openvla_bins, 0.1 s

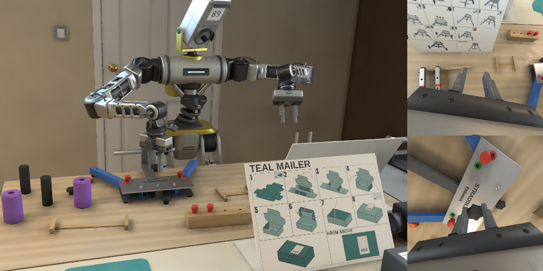R -171 114 1585, -4 96 29, 86 18 -48, 29. L 329 -57 1703, 0 94 -33, -100 -2 -5, 36. Base. Camera 670, 4 -96 -28

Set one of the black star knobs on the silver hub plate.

128 127 126 129 101 120 45 128 128 128 128 128 128 84 128 128 128
